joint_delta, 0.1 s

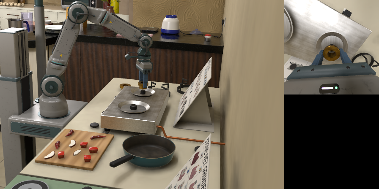R joints -18 14 1 104 0 61 -11, 492 150 143, 1 0 -100, -52 86 0, 52. Torso joints 390. Base. Camera 862 -1668 719, -19 93 -32, 98 22 4

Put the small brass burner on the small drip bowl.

R500503501503502495500490 B500500500
